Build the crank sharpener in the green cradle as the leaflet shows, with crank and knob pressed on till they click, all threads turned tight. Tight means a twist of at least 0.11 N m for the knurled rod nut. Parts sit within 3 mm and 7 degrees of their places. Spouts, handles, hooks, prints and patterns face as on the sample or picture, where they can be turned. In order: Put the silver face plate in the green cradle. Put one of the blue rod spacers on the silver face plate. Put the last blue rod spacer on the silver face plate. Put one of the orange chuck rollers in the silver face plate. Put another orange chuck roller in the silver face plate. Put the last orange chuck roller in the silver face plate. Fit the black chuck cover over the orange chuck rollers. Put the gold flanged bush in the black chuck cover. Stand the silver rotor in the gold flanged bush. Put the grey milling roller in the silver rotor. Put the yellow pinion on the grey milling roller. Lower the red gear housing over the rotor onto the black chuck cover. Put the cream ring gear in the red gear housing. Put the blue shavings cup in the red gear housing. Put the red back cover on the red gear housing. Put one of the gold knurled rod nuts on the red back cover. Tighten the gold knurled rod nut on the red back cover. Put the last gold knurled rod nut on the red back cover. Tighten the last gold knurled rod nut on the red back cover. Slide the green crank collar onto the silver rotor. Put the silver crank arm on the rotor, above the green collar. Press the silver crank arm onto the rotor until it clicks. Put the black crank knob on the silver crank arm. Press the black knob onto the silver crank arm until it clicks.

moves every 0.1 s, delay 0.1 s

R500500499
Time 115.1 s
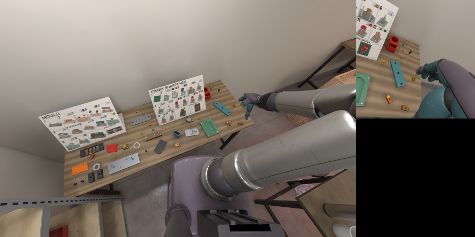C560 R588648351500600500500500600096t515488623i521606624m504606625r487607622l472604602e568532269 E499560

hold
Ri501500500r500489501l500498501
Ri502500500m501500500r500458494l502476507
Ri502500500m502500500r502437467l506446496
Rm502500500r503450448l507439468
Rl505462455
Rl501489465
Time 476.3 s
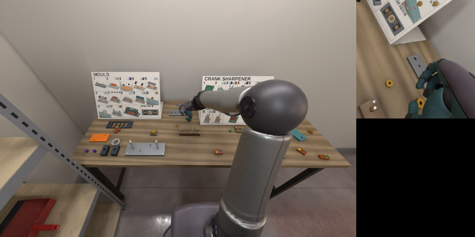C545 R508639390499600501443498582013t517527606i517566608m506543574r490540566l478539560e540538294 E500545

R478524508500474500500
R482526506500475500500
R486527505500477500500
R492526503500482500500
R496522501500487500500
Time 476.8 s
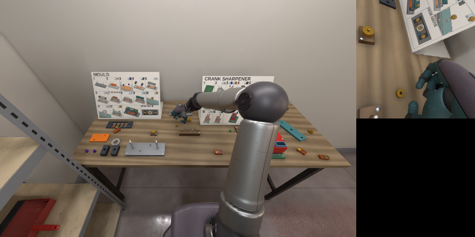C545 R500649393499600500419499559013t517527606i517566608m506543574r490540566l478539560e545547308 E500545

R499515500
Re499506506
hold
hold
hold
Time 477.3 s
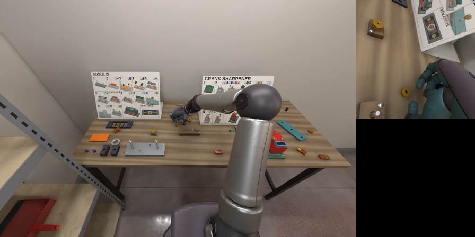C545 R499654393499600500414499551013t517527606i517566608m506543574r490540566l478539560e547551313 E500545

hold
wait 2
R496507496500500499500t500498500i500503500
R492513493
R492517493t500498500
R495516496
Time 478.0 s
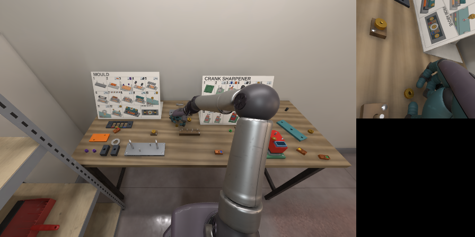C545 R498656392500600500414500551016t517525606i517569608m506543574r490540566l478539560e546551313 E500545

hold
R500506499
hold
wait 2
Rt500505500i500495500
hold
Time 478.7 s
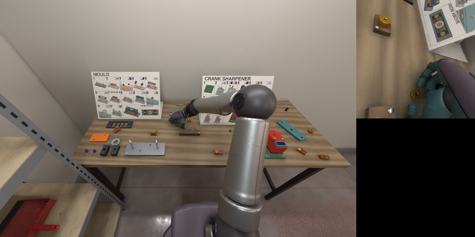C545 R497659392500600500414500551016t517525606i517569607m506543574r490540566l478539560e546553315 E500545

hold
Ri500496501
Rt500501500i500496501
Rt500502500i500496501
Rt500503500i500495500
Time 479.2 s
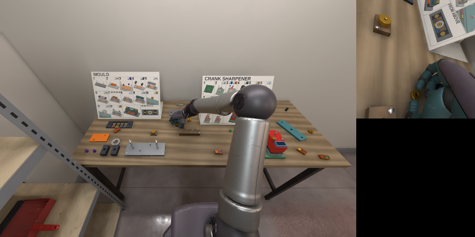C545 R497659392500600500414500551008t517530606i518563608m506543574r490540566l478539560e546553315 E500545

Rt500500499i500499500
Rt501502499i501498499m500500499r500500499l500501499
Rt501503498i501497498m500500497r500500497l501500497
Rt501504499i501496499l501501497
Ri500496499m500500497r500500497
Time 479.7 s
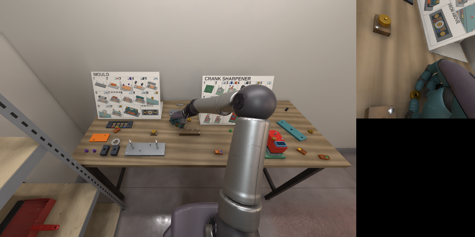C545 R497659392500600500414500551006t518531606i518561607m506543573r490540565l479539558e546553315 E500545

Rm500500497r500500497l500500498
Rm500500497l500500498
R501500499m500500497r500500497l500500498
hold
Rm500500497l500501498
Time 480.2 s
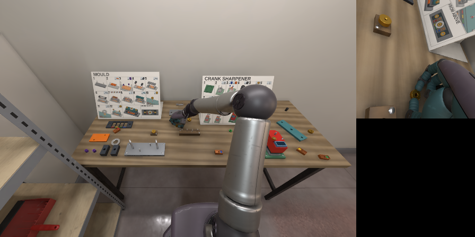C545 R497659392500600500414500551005t518532606i518561607m507543567r491540560l479540554e546553315 E500545

Rm500501498r499501498
R501495499
R501485499
R500473496m500500499r500502499l500501499
R499462492500499500500
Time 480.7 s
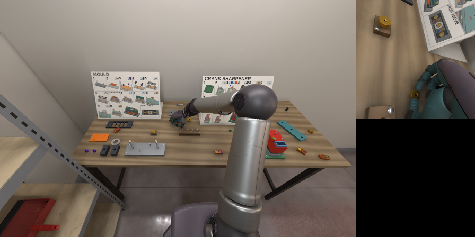C545 R497657391500600500414500551006t518532606i518561608m507544565r490541558l478541553e546553315 E500545

R499457485
R499458477
R500463474
R501470476
R502480482
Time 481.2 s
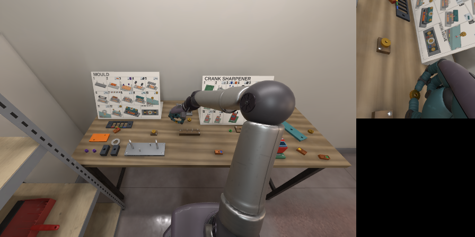C545 R496642385500600500414500551006t518532606i518561608m507544564r490543557l478542552e545544304 E500545

hold
R501494495
hold
hold
R501499499500501500500
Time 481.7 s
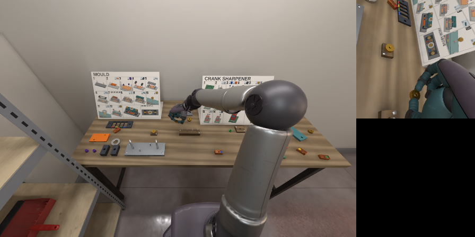C545 R497639382500600500414500551006t518532606i518561608m507544564r490543557l478542552e544541299 E500545

hold
hold
hold
B500498500
B501491500
B502482500
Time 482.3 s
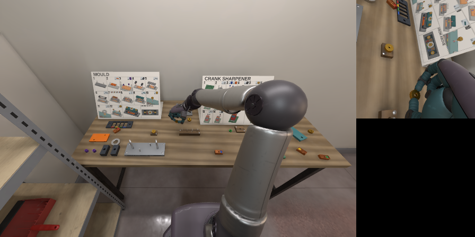C545 R497639382500600500414500551006t518532606i518561608m507544564r490543557l478542552e544541298 E500545

B502472500
B503463500
B504455499
B505448499
B505441499
